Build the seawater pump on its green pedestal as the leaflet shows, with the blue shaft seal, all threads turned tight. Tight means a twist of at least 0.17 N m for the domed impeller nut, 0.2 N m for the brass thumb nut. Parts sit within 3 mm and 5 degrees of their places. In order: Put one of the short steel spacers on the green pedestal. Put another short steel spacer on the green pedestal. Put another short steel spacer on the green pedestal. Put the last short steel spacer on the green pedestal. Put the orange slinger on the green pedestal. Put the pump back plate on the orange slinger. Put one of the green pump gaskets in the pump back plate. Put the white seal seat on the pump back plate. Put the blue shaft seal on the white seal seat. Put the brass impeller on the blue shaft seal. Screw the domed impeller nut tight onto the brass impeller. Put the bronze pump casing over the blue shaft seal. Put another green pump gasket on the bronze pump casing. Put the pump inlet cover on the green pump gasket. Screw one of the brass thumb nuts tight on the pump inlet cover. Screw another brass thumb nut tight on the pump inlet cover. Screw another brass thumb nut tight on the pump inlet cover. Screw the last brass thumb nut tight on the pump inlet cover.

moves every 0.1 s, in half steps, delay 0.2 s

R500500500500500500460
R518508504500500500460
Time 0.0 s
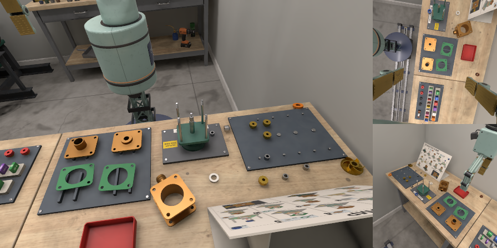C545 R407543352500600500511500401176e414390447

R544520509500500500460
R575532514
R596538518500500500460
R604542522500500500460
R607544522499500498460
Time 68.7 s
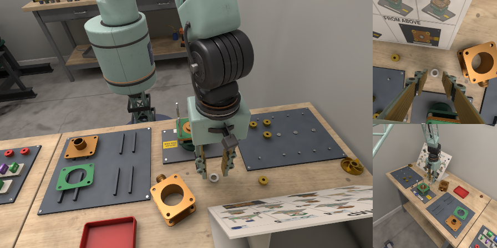C545 R511630331500600500401500490048e480449393

R502524499
R500514500
R500512500
hold
R500502500
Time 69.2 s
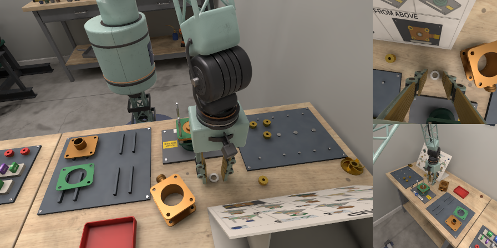C545 R511637331500600500401500490048e482454390

R500500500500500500473
hold
hold
hold
hold
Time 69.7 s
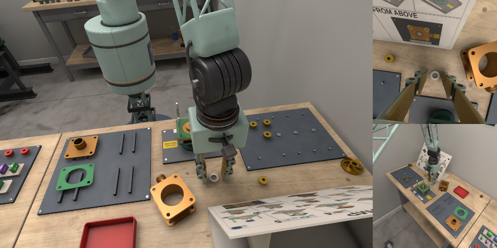C545 R511637331500600500401500490048e482454390

hold
hold
hold
hold
hold
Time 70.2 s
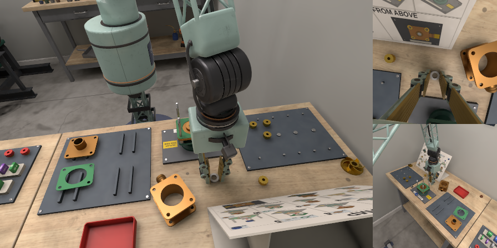C545 R511637331500600500401500490028e482454390

hold
R500500500500500500490
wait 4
R500474500
R500444500
R498412504
R497402510
R493398520
R488400531
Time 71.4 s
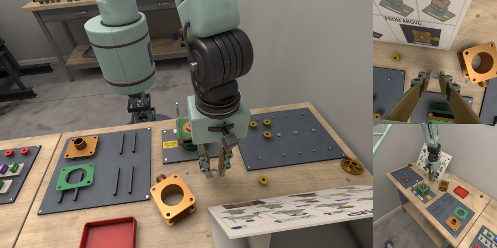C545 R511624332501600499401501490028e478443397

R482406543
R476414558
R471428572
R468442581
R466460591
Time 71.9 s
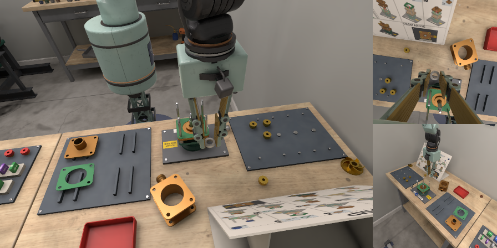C545 R506598345501600498401501490028e471422413

R465476594
R468500581
R476522561
R486538535
R495542514
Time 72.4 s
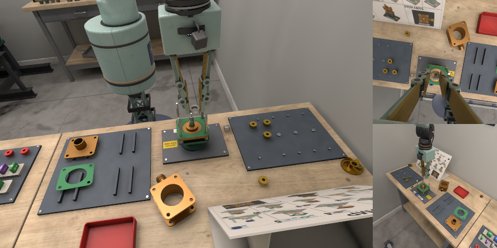C545 R498593364501600498401501490028e466411425

R500528503
hold
hold
hold
hold
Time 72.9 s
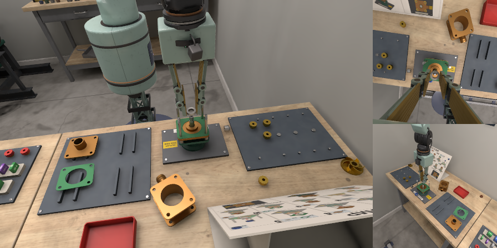C545 R497599367500600500401500490028e468414422

R500514500
R500528500
R500542500
R500544500
R500544500
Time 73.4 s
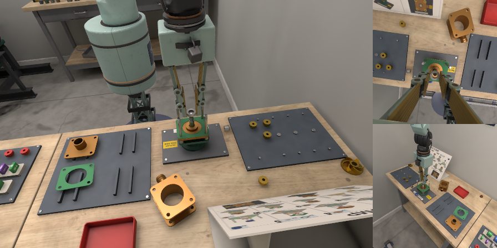C545 R497603367500600500401500490028e470417418

R500542500
R500530500
R500520500
hold
hold
